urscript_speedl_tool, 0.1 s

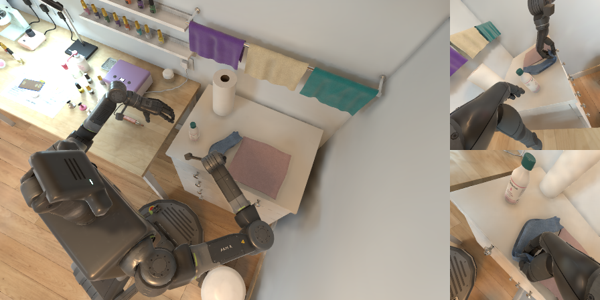R -10 1044 371, -7 96 -27, 21 28 94, 2, tips 16 42 122, 21 59 125, 5 59 124, -13 55 121, -28 57 109. L -255 966 577, 18 98 -1, -98 18 6, 96, tips 15 12 123, 21 -106 124, 4 -106 125, -13 -107 122, -28 -104 102. Base. Camera 1397, 4 91 41, 100 -5 0

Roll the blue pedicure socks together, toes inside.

speedl(in_tool([0.000, 0.016, -0.007, 0.57, 0.03, 0.01]), a=5) # right
rq_move(255) # right
set_thumb([0.000, 0.000, 0.000]) # right
set_index([0.000, 0.000, 0.000]) # right
set_middle([0.000, 0.000, 0.000]) # right
set_ring([0.000, 0.000, 0.000]) # right
set_little([0.000, 0.000, 0.000]) # right
speedl(in_tool([0.000, 0.000, 0.000, 0.00, 0.00, 0.00]), a=5) # left
rq_move(0) # left
set_thumb([0.000, 0.000, 0.000]) # left
set_index([0.000, 0.000, 0.000]) # left
set_middle([0.000, 0.000, 0.000]) # left
set_ring([0.000, 0.000, 0.000]) # left
set_little([0.000, 0.000, 0.000]) # left
set_base([0.000, 0.000, 0.00])
